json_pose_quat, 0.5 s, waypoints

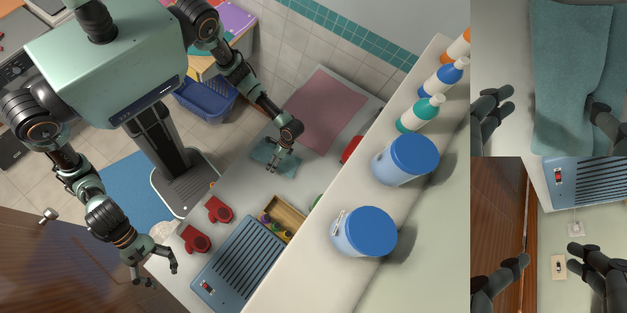R 511 -260 1211, 77 0 -64, 0 100 0, 45, tips 0 -32 145, 12 31 146, -12 30 146. L 409 330 893, 4 -22 -97, -31 92 -22, 85, tips 0 51 146, 12 -51 147, -12 -50 147. Base. Camera 617 -85 2033, -28 24 -93, 65 76 0
{"right": {"position": [0.511, -0.260, 1.211], "rotation": [0.422, 0.000, 0.907, 0.000], "gripper": 0.045, "thumb": [0.000, -0.032, 0.145], "index": [0.012, 0.031, 0.146], "middle": [-0.012, 0.030, 0.146]}, "left": {"position": [0.409, 0.330, 0.893], "rotation": [0.001, -0.157, 0.981, -0.113], "gripper": 0.085, "thumb": [0.000, 0.051, 0.146], "index": [0.012, -0.051, 0.147], "middle": [-0.012, -0.050, 0.147]}, "base": [0.000, 0.000, 0.000]}

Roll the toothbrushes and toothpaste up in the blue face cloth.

{"right": {"index": [0.012, 0.031, 0.147], "middle": [-0.012, 0.031, 0.146]}, "left": {"position": [0.418, 0.303, 0.893], "gripper": 0.084, "middle": [-0.012, -0.051, 0.147]}}
